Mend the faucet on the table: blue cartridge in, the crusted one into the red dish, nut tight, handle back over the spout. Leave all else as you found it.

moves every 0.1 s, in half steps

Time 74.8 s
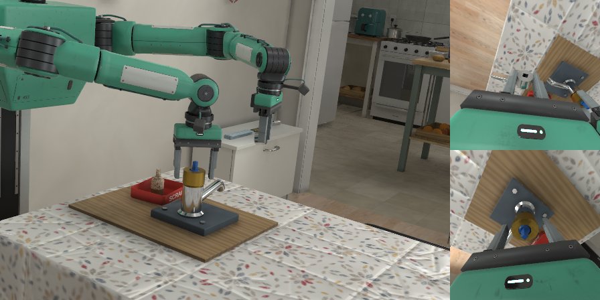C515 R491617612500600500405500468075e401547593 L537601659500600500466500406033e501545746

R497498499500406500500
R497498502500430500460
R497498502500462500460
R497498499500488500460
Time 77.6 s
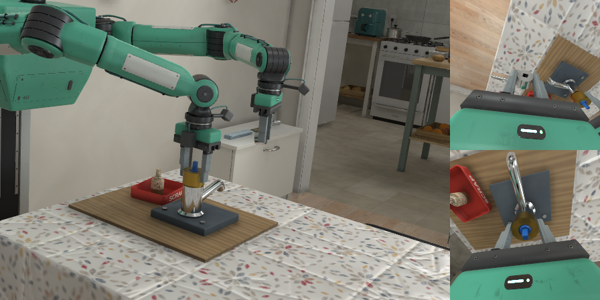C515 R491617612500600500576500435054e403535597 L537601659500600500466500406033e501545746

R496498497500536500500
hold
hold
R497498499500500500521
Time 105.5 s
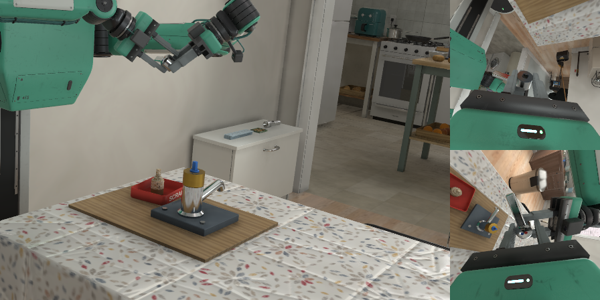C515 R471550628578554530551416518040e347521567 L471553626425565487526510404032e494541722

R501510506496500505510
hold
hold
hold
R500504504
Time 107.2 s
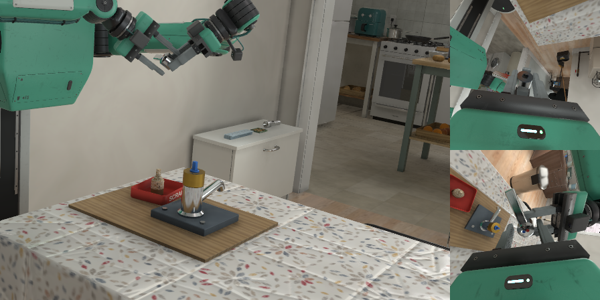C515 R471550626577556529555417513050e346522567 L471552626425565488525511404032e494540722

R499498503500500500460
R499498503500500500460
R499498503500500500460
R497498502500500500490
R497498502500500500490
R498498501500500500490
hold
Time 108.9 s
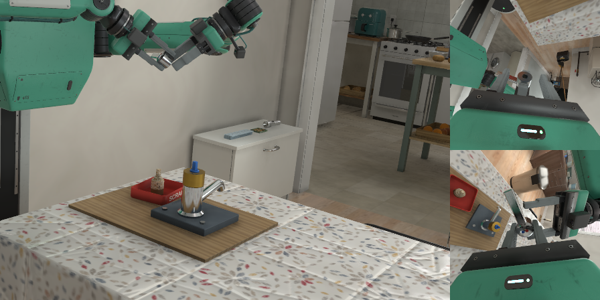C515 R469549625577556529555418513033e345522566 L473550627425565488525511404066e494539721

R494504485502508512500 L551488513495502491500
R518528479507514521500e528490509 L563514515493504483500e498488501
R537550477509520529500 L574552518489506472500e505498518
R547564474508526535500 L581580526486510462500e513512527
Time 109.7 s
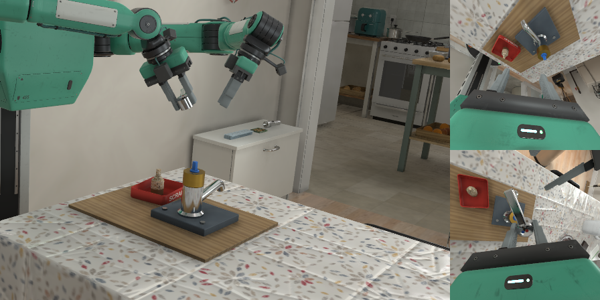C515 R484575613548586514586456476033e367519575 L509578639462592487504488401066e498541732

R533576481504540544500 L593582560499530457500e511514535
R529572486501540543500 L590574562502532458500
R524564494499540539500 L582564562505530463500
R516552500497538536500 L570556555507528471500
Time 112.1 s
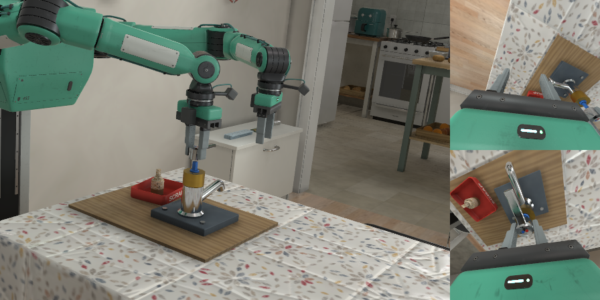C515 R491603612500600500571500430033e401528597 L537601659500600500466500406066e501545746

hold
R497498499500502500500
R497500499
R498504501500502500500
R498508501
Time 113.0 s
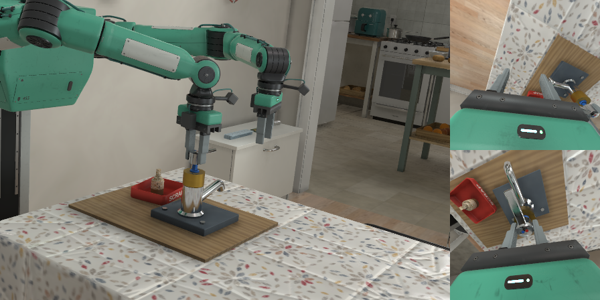C515 R491606612500600500570500429033e401530597 L537601659500600500466500406066e501546746

R497510499
R497510499
R498510501
R497508502
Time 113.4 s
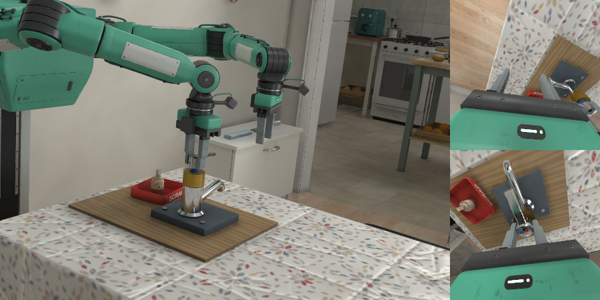C515 R491609612500600500570500429033e402531597 L537601659500600500466500406066e501546746

R497508502
R497512502
R497498499500500500500
hold
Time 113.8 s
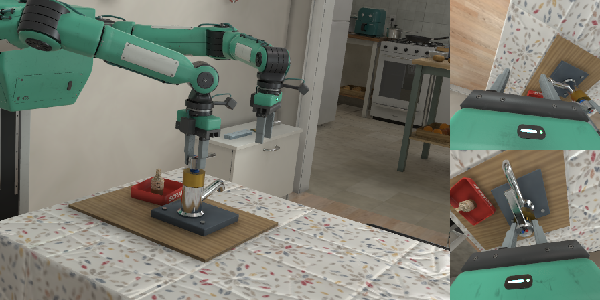C515 R491609612501600500570499429033e402531597 L537601659500600500466500406066e501546746

hold
hold
hold
hold
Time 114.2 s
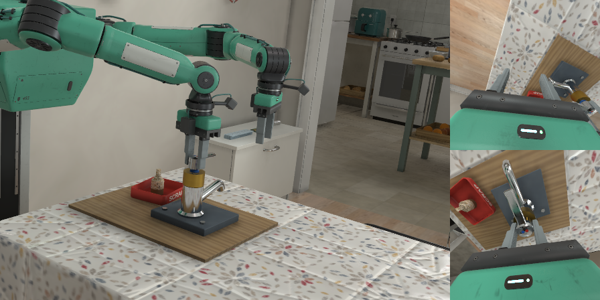C515 R491609612500600500570500429033e402531597 L537601659500600500466500406066e501546746

R498498501500500500529
hold
hold
R496498500
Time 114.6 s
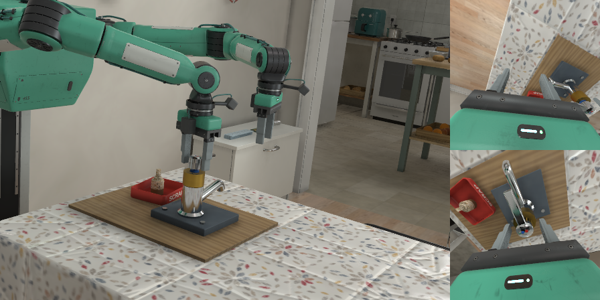C515 R491609612500600500570500429062e402531597 L537601659500600500466500406066e501546746

R496496500
R497484499
R497468499
R496444500
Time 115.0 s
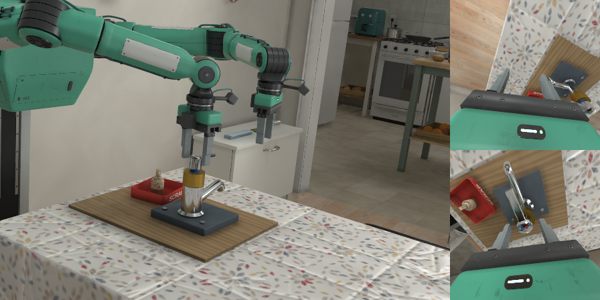C515 R491605612500600500570500429062e401530597 L537601659500600500466500406066e501546746

R491426496501500502500
R469430478
R444450460
R427468447
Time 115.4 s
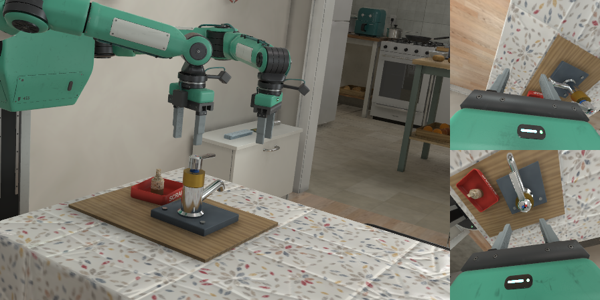C515 R483592606500600500570500429062e394522593 L537601659500600500466500406066e501546746

R421478441
R426484445
R433486453
R448488465
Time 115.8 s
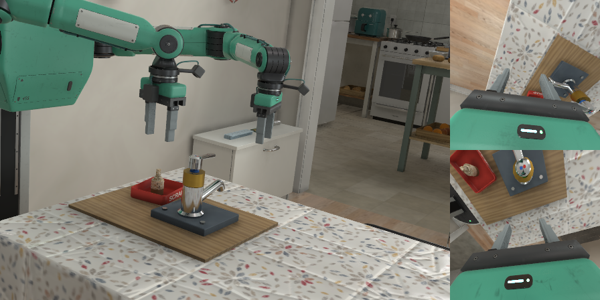C515 R468589595500600500570500429062e379518582 L537601659500600500466500406066e501546746

R466490476
R483496489
hold
R498498501
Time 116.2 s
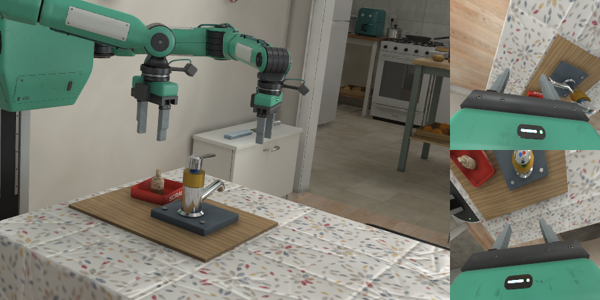C515 R465588593500600500570500429062e374517579 L537601659500600500466500406066e501546746

hold
hold
hold
hold
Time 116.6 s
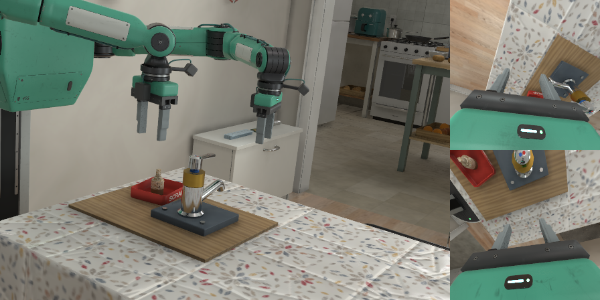C515 R465588593500600500570500429062e374517579 L537601659500600500466500406066e501546746

hold
hold
hold
hold
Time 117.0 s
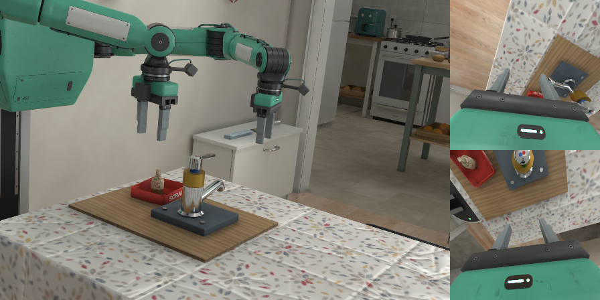C515 R465588593500600500570500429062e374517579 L537601659500600500466500406066e501546746

done
